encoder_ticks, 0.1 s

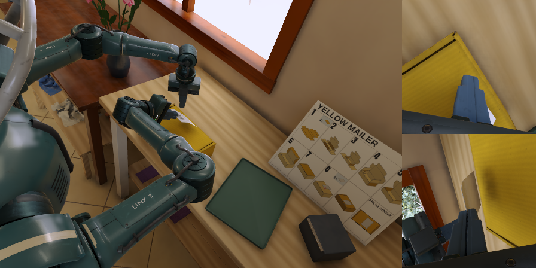R joints 89 -4 -101 92 -152 85 9, 522 129 164, 86 10 -50, -50 -7 -86, 0. L joints 92 27 -95 61 -89 85 -94, 609 199 128, 7 1 -100, 78 -63 5, 0. Torso joints 361. Base. Camera 125 -396 773, 51 48 -71, 80 -57 18
3057,2001,902,3096,320,3012,2147,0,3097,2350,971,2739,1037,3013,974,0,361,0,0,2048

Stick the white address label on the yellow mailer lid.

3059,1998,894,3092,321,3007,2154,0,3096,2342,972,2736,1037,3014,938,0,359,0,0,2048
